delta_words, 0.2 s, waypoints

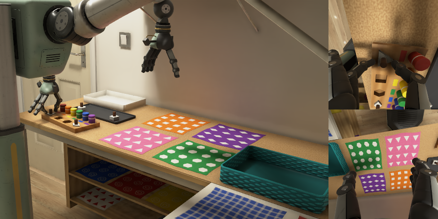R -3 262 1432, -1 100 0, -77 0 64, 126, tips 0 -75 145, 23 74 147, 0 74 147, -23 74 147. L -556 543 1797, -1 100 0, 67 1 74, 37, tips 0 28 145, 23 -99 133, 0 -26 147, -23 -96 135. Base. Camera 1373, 1 28 96, 100 -3 0

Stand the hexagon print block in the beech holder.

R right 0 L close 1t500500500i500497497m500500500r500496497
